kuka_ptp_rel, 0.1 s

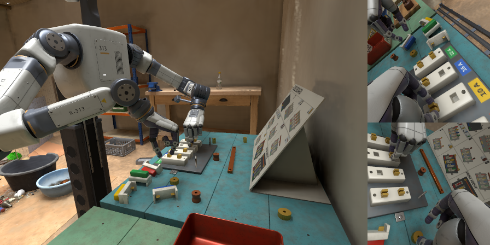R joints 20 50 -31 123 55 -69 0, 451 -178 897, 0 0 -100, 69 72 0, 13, tips 15 27 124, 15 66 126, 6 43 74, -10 41 66, -21 39 60. L joints 49 38 -70 104 78 -58 -33, 449 40 849, -1 -2 -100, -4 100 -2, 3, tips 15 -33 124, 16 -57 125, 7 -45 63, -10 -43 55, -22 -42 51. Torso joints 724. Base. Camera 734 -684 1138, -38 89 -25, 92 38 -5

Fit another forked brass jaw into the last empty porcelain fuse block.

R: GRIP(12.4)
L: PTP_REL {A1 -0.08, A2 0.03, A3 0.00, A4 0.08, A5 -0.23, A6 0.12, A7 0.29}
L: GRIP(0.0)
L: SET_thumb({thumb_x -0.5, thumb_y 4.0, thumb_z 1.1})
L: SET_index({index_x -0.5, index_y -3.5, index_z 1.0})
